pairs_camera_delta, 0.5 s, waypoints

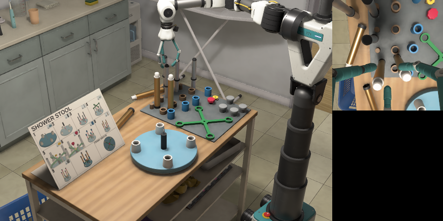R 2 -243 2475, 0 85 52, 38 48 -79, 49, tips 0 -31 199, 27 15 199, -27 15 200. Base. Camera 1383, 0 -84 -54

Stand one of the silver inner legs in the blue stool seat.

position x=+2 y=-30 z=+76 rotation rx=+0.9 ry=+0.0 rz=+0.0 grip=-1 thumb thumb_x=+0 thumb_y=+0 thumb_z=+0 index index_x=+0 index_y=+0 index_z=+0 middle middle_x=+0 middle_y=+0 middle_z=+0 | base forward=+0 left=+0 turn_left=+0.0
